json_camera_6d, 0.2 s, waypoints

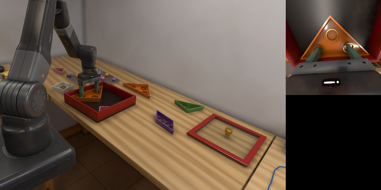R -294 -10 1129, -9 89 44, -63 29 -72, 87. Base. Camera 538, 9 -89 -44
{"arm": {"position": [-0.294, -0.010, 1.129], "rotation": [0.774, 0.343, -0.532, -0.627, 0.292, -0.723], "gripper": 0.087}, "base": [0.000, 0.000, 0.000]}

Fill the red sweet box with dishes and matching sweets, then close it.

{"arm": {"position": [-0.294, -0.010, 1.129], "rotation": [0.776, 0.343, -0.530, -0.624, 0.294, -0.724], "gripper": 0.092}, "base": [0.000, 0.000, 0.000]}
